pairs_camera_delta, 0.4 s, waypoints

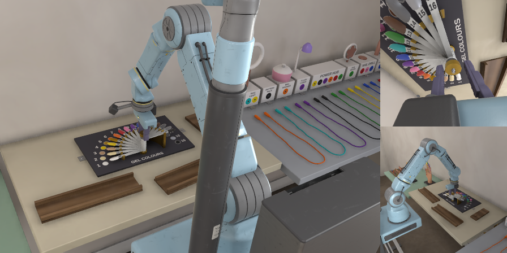R -160 11 1375, -9 82 56, 43 54 -73, 36. Base. Camera 1679, 8 -83 -56

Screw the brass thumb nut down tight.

position x=-9 y=+5 z=-10 rotation rx=+4.7 ry=-42.9 rz=-29.3 | base forward=+0 left=+1 turn_left=+0.0
